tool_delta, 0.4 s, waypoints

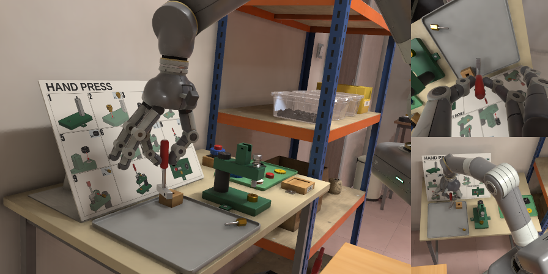R -69 214 772, -3 100 -2, -88 -4 -47, 12, tips 0 -20 175, 30 96 176, 0 16 177, -30 99 175. Camera 343, 2 21 98, 100 -9 0

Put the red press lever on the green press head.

R504475449500498557488t500513495i500499500m500481492r500498501
